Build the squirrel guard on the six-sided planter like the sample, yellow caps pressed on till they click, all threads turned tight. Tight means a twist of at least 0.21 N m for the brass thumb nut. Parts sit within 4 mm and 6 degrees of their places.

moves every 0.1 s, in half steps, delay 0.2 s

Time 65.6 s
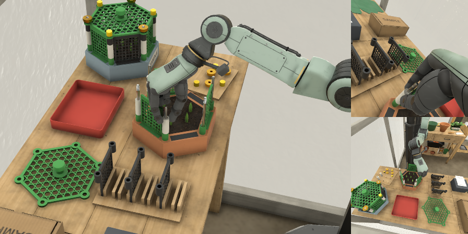C542 R501724499497599489403494475005t520539649i521571651m508554576r487552567e607683482

R501442504500502500500
R506416521500510500500t500495500i499505500m500500501r500500501
R513404544500520500500t500494500i499508499m500501504r500498506
R523428577500524498500t500496500m500498508r500497508
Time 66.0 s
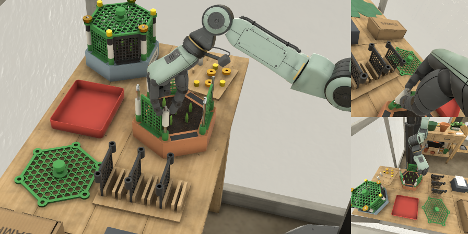C542 R501715500497599489403494476007t519538649i521573651m508554576r487552567e606682483

R532460604500524498500t500499500i500503500m500499505r500497508
R534486620498526500500m500499507r500499506
R535504622500526500500i500499500m500500506r500500504
R535512622502526498500m500500506r500500503
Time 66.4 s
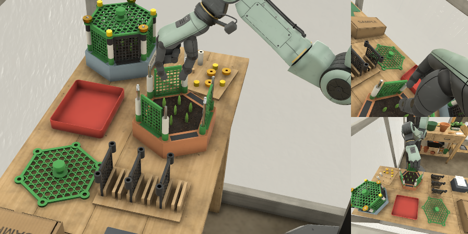C542 R506702519495599489400494494014t519533649i520580650m508553583r487548576e605681487

R535514622502526498500
R534514620502524500500
R534514620502524500500
R535514622502526500500
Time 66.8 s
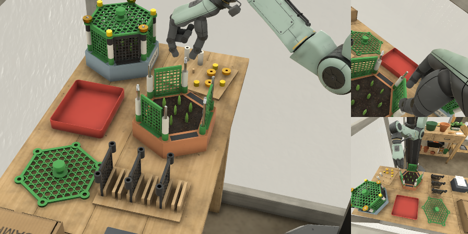C542 R514704546493599490401494514014t519533649i521579650m508553589r487548580e605680495

R535514622502526500500
R534520620502526500500
R534528618502526500500
R533542612502526500500
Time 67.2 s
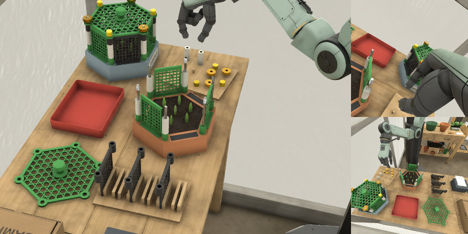C542 R521707573491599491406494533014t519533649i521579650m508553589r487548580e605677505

R530560605502526500500
R524584583502526498500
R518600558502526500500
R509592531504520499500
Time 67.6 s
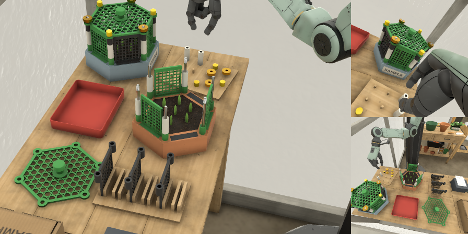C542 R528718597490599492414495550014t519533649i521579650m508553589r487548580e605673515

R504572510504512499500
R500540500
R499514496502502500500
R500502498
